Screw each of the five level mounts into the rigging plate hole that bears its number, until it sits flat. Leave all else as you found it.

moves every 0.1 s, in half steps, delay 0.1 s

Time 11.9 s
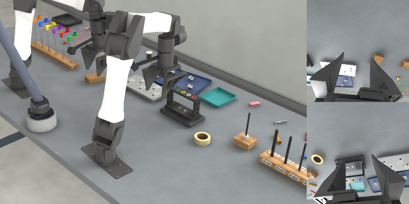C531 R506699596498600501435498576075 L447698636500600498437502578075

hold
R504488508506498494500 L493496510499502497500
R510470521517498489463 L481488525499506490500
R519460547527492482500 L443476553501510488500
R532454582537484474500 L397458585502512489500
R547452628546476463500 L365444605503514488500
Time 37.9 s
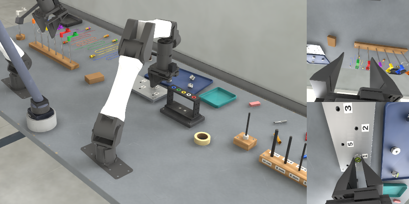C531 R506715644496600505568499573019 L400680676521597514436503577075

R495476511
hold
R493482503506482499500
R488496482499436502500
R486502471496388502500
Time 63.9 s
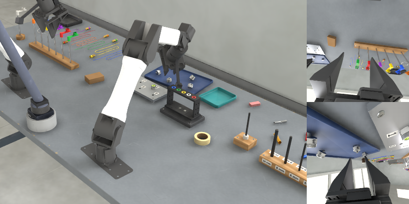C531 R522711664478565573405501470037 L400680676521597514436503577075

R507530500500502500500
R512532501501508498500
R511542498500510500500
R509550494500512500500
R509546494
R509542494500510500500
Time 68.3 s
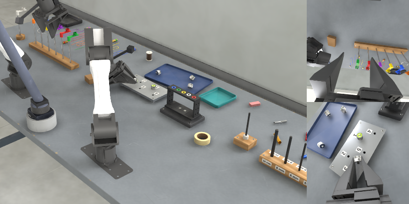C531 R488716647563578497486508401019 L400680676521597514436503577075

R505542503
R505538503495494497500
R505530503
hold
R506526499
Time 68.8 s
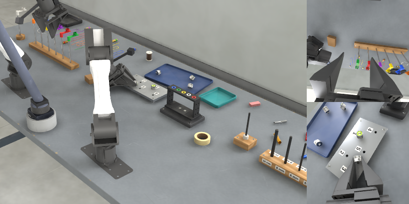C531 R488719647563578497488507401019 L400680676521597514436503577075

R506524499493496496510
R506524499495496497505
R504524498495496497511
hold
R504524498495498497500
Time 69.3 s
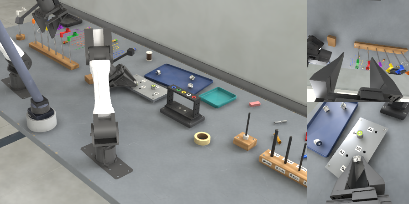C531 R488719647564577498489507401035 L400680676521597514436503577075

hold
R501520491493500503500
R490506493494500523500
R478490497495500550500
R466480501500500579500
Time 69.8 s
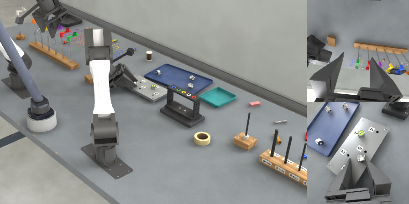C531 R488719648563577499490507401040 L400680676521597514436503577075

R459472507507498605500
R455462506509494616500
R453454505512490619500
R456446509514486615500
R461444512519486612500
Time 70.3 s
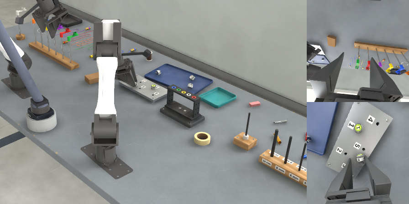C531 R487717648518598500485502401040 L400680676521597514436503577075

R466450508522486604500
R473456504524490593500
R488458504524492572500
R499460509524496547500
R497462508519496529500
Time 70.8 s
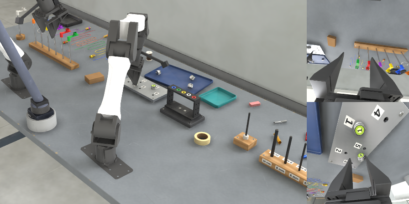C531 R488715649467594509485504401040 L400680676521597514436503577075

hold
hold
R487468501510496507500
hold
hold
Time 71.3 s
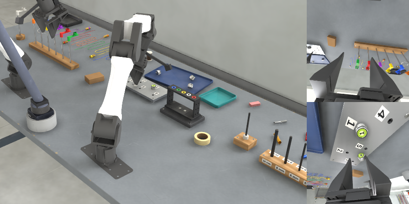C531 R488714650460591512485507401040 L400680676521597514436503577075

hold
hold
hold
hold
R499478497505496496500
R502486494503494492500
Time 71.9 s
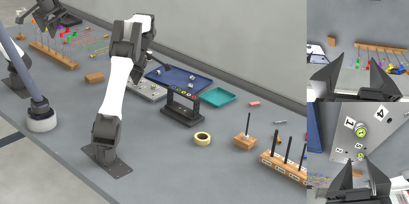C531 R488714650459591512485506401040 L400680676521597514436503577075

R501492491501492491500
R502494489499492490500
R501492491
R500490493
R499490494
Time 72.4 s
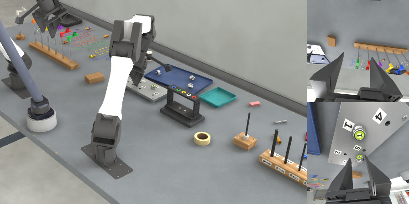C531 R488715649460591510486505401040 L400680676521597514436503577075

hold
hold
hold
R500478507507496493477
hold
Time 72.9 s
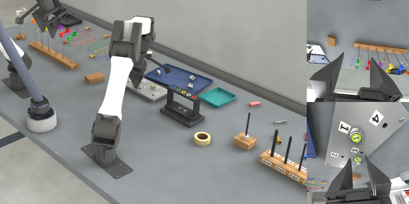C531 R487717647461592508487503401040 L400680676521597514436503577075

hold
R500476507506496494495
R500472507509496494500
R502464508512496493500
R509468501501502484500
R520486484482510469500
R527492477471518447500
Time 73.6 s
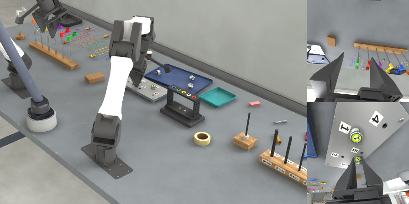C531 R488717647462592507487502401019 L400680676521597514436503577075

R533490479465524426500
R530498484466526410500
R526508486469528402500
R523510491479526399500
R521508497491524398500
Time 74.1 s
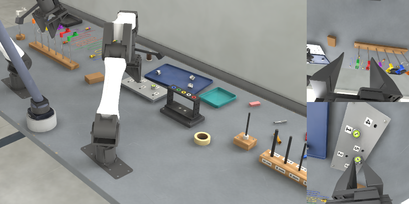C531 R489714647501600498478498403019 L400680676521597514436503577075

R517508497500518411500
R509510494501510433500
R508518491501506455500
R509518494499504473500
hold
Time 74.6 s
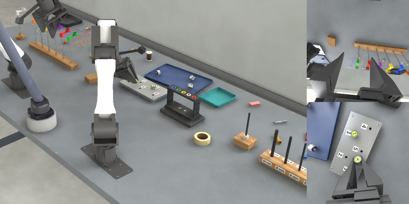C531 R488715646539592494473505404019 L400680676521597514436503577075

hold
hold
R505524503499498494500
R502532504497494498500
R503536502
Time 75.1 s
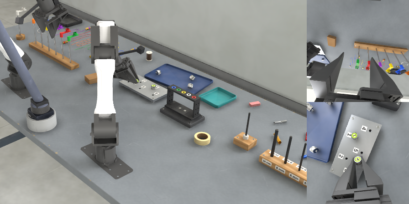C531 R488715646542591494473506404019 L400680676521597514436503577075

R503534499494494498500
hold
hold
hold
R502520501497496498510
R502520501495496497505
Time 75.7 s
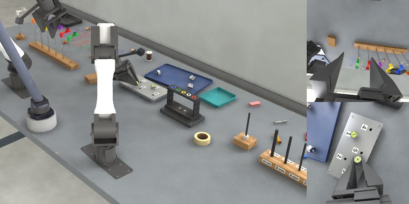C531 R488717646542591494474505404019 L400680676521597514436503577075

hold
hold
R502520501497496498518
hold
hold
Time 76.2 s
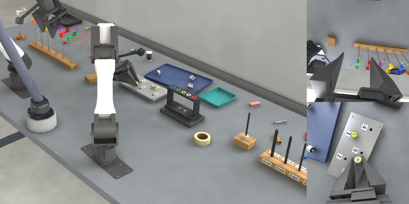C531 R488718646542591494474505403037 L400680676521597514436503577075

hold
R500514500497498501500
R491496503501498517500
R479476506507498541500
R468470519514496565500
R463460533525494582500
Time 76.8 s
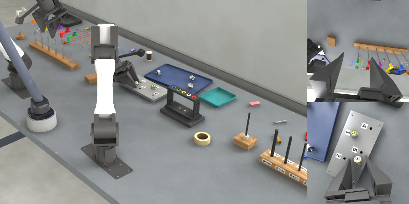C531 R488719645539592493475503403042 L400680676521597514436503577075

R462458535530492595500
R461456529533488599500
R463454516533488599500
R466458497526486597500
R473474494522488597500
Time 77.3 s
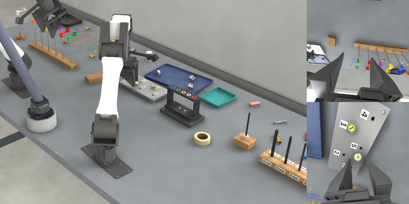C531 R487716647495600502473501404042 L400680676521597514436503577075

R480488501520490595500
R486496500519494590500
R492502497518498584500
R497512493513500567500
R498518489505502547500
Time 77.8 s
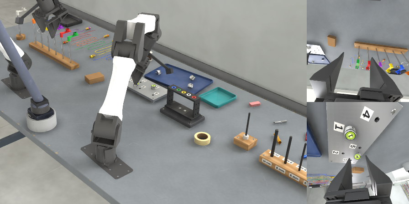C531 R489713646449585513474500403042 L400680676521597514436503577075

R492514490
R488510492499500519500
hold
hold
R483520501498500511500
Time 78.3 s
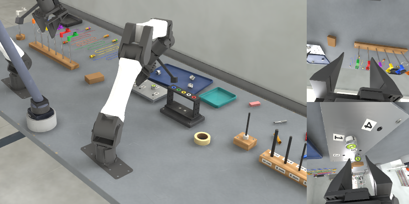C531 R490714646436575518473500404042 L400680676521597514436503577075

R477526509499502509500
R473530508
R473532508498502511500
R474528507
R476520508
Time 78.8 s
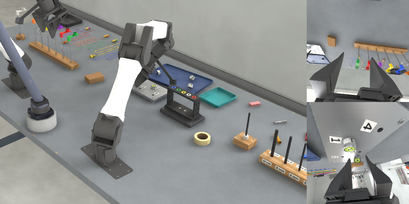C531 R488715646434573518472499404042 L400680676521597514436503577075

hold
R483518503497502505500
hold
hold
R496508509499500497500
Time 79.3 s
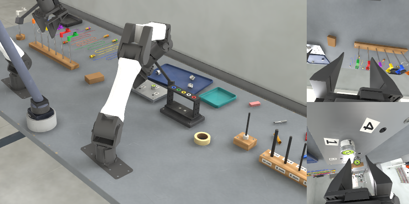C531 R487717646433572518472498404042 L400680676521597514436503577075

R504504515501500491500
R506504516
R507502519502498489500
hold
R504506515
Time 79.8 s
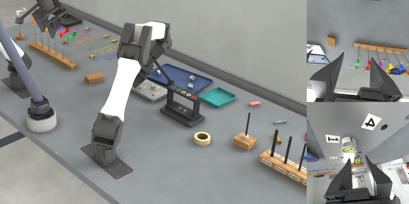C531 R487716647435573518472499404042 L400680676521597514436503577075

hold
R503514507498500496500
R501514506
hold
R499514504497502498500
R491516503492506504500
R483520501489512509500
R481520499488514511500
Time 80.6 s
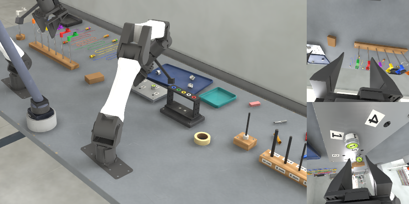C531 R487715648435574519472500404042 L400680676521597514436503577075

R481522497489512512500
hold
R484518499
hold
hold
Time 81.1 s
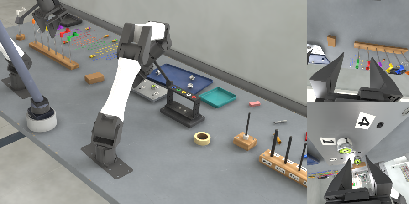C531 R486716647434573519467494406042 L400680676521597514436503577075

R488512504499502504472
hold
hold
R487510501
R489494502502500504500
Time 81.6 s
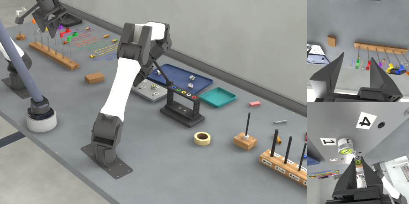C531 R486717647434573520466494406019 L400680676521597514436503577075

R492466504509500501493
R502454504513496494500
R515456503515492481500
R538456497518484462500
R564458487521474437500
R584460475521464415500
R597462464519456400500
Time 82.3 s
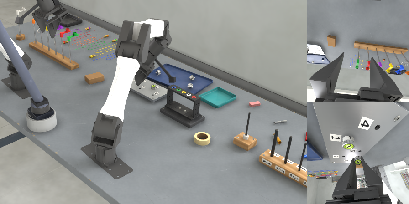C531 R490714646443580519471502404019 L400680676521597514436503577075

R598462457516452393500
R596462454512452392500
R584468457508456405500
R563478463504464426500
R544496474500474450500
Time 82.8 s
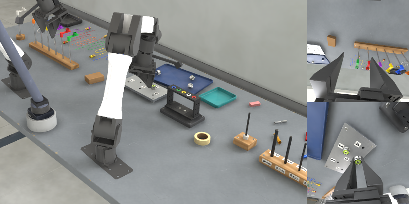C531 R502711634485598512500512401019 L400680676521597514436503577075

R526518486494484469500
R513526494495490482500
R508518503
hold
R502512504499496494500
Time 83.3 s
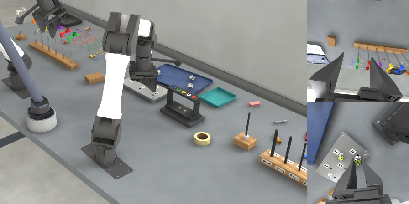C531 R505714630498600508508508401019 L400680676521597514436503577075

R502510504
hold
R501510506499490494500
R503510509499482494500
R502512511499478494500
R502518511496480495500
R502522508
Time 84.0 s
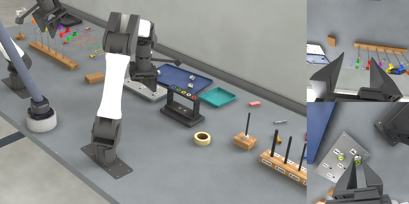C531 R505714631498600508512508401019 L400680676521597514436503577075

R501528506495490497500
R502532504492492497500
R502534501
R502534501492494497500
R502534501492496497500
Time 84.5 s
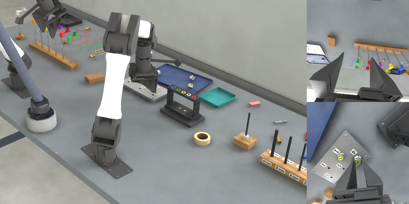C531 R505716631497600506517506402019 L400680676521597514436503577075

R501534498492496497500
R501538498491496499500
R504536498
R503534499492496497500
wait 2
R498526496494540501500
